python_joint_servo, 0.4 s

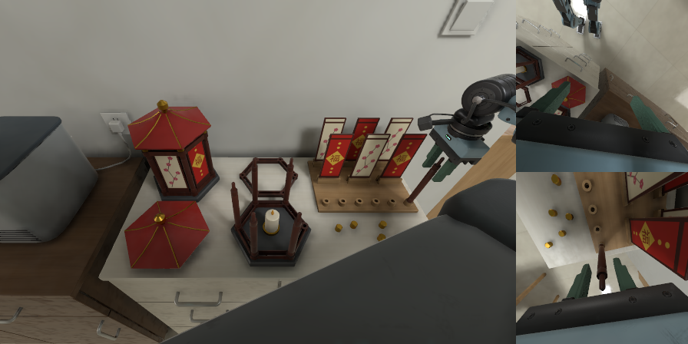R joints 81 97 -77 98 -89 83 -66, 316 -612 158, 0 -1 -100, 92 -39 1, 41. L joints 124 56 -75 132 -56 105 -97, 269 226 372, 0 0 -100, 0 100 0, 110. Torso joints 502. Base. Head -23 46. Camera 109 -31 578, 64 -27 -72, -39 -92 0
right.servo_j([1.421, 1.692, -1.344, 1.708, -1.558, 1.442, -1.151])
right.gripper.move(0.041)
left.servo_j([2.172, 0.980, -1.304, 2.312, -0.982, 1.839, -1.695])
left.gripper.move(0.110)
torso.move(0.502)
base.move(0.000, 0.000, 0.000)
head.move(-0.396, 0.798)

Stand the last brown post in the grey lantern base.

right.servo_j([1.446, 1.694, -1.369, 1.706, -1.555, 1.441, -1.157])
right.gripper.move(0.010)
left.servo_j([2.169, 0.980, -1.305, 2.312, -0.983, 1.838, -1.696])
head.move(-0.394, 0.797)
